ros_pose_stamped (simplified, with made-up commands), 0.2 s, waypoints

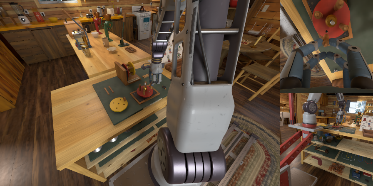R 675 -243 953, -3 0 -100, 94 -35 -2, 11, tips 18 -14 146, 18 13 146, -18 7 144, -18 -7 144. Base. Head -34 44. Camera 279 144 1385, 59 -40 -70, -56 -83 0
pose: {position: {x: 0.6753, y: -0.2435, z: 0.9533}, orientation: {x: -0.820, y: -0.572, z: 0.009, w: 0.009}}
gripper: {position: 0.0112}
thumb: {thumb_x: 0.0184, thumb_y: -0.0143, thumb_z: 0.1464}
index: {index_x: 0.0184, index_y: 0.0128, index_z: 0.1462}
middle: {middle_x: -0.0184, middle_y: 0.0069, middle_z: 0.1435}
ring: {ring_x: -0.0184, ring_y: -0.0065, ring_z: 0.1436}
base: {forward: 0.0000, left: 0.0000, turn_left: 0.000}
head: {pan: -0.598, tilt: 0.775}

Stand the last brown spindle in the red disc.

pose: {position: {x: 0.6756, y: -0.2440, z: 0.9532}, orientation: {x: -0.820, y: -0.573, z: 0.010, w: 0.010}}
gripper: {position: 0.0000}
thumb: {thumb_x: 0.0184, thumb_y: -0.0066, thumb_z: 0.1434}
index: {index_x: 0.0184, index_y: 0.0038, index_z: 0.1432}
middle: {middle_x: -0.0184, middle_y: 0.0059, middle_z: 0.1435}
ring: {ring_x: -0.0184, ring_y: -0.0055, ring_z: 0.1436}
base: {forward: 0.0000, left: 0.0006, turn_left: 0.000}
head: {pan: -0.596, tilt: 0.775}
